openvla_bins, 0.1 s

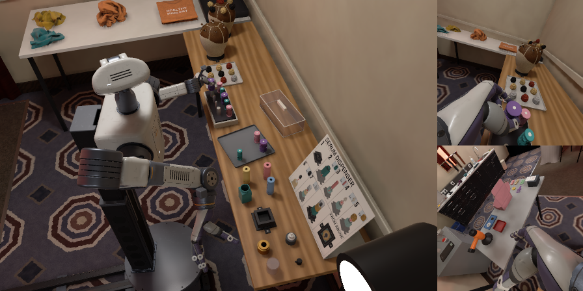R 4 312 1081, 66 75 -5, -75 66 0, 96, tips 15 -12 123, 21 106 124, 4 106 125, -13 107 122, -28 104 102. L -47 -354 2079, 68 9 72, 54 60 -59, 19, tips 15 -23 124, 15 -69 125, 6 -45 63, -10 -42 56, -22 -42 51. Base. Camera 1439, -5 -68 -74

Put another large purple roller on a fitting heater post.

128 128 128 128 128 128 255 128 128 128 128 128 128 128 128 128 128 128 128 128 128 128 128 131 130 128 128 128 12 128 128 128 128 128 128 128 128 128 128 128 128 128 128 128 128 128 128
